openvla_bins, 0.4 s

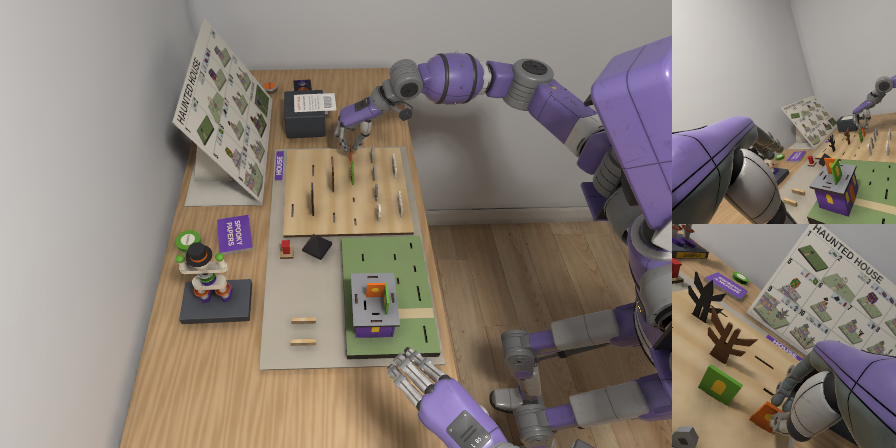R 40 -202 1213, -9 62 78, -100 -4 -8, 6, tips 15 36 124, 24 57 126, 7 57 126, -10 40 66. L 140 228 658, -10 6 99, 68 73 2, 96, tips 15 12 123, 21 -106 124, 4 -106 125, -13 -107 122. Base. Camera 887, 0 -62 -78

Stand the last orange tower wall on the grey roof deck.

128 129 129 128 128 128 0 128 130 127 128 126 128 127 125 128 128 128 128 128 128 128 128 128 128 255 128 128 128 128 128 128 128 128 128 128 128 128 128 128 128
